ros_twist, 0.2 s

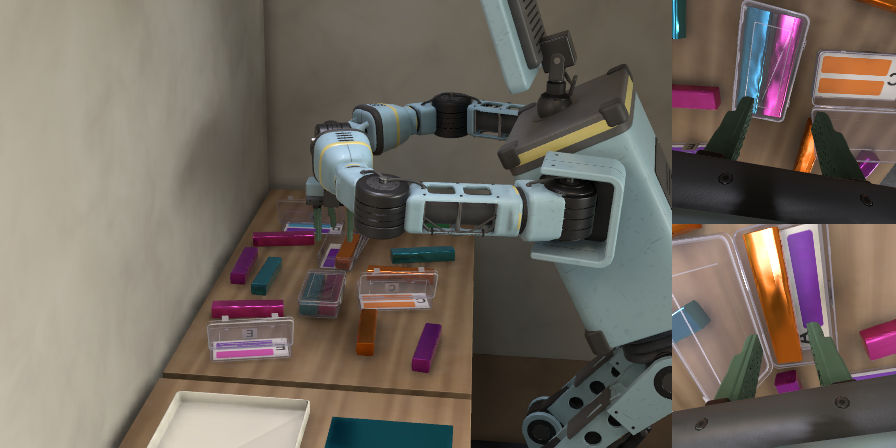R 598 -138 89, -9 -2 -100, 99 14 -9, 42. L 546 115 159, -1 1 -100, -99 -17 1, 55. Base. Camera -27 1970 950, 27 -89 -37, -96 -29 0

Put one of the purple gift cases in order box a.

right_twist: {linear: {x: 0.004, y: -0.140, z: 0.154}, angular: {x: 0.04, y: -0.29, z: 0.16}}
right_gripper: {position: 0.042}
left_twist: {linear: {x: 0.000, y: 0.000, z: 0.000}, angular: {x: 0.00, y: 0.00, z: 0.00}}
left_gripper: {position: 0.055}
cmd_vel: {linear: {x: 0.000, y: 0.000}, angular: {z: 0.00}}
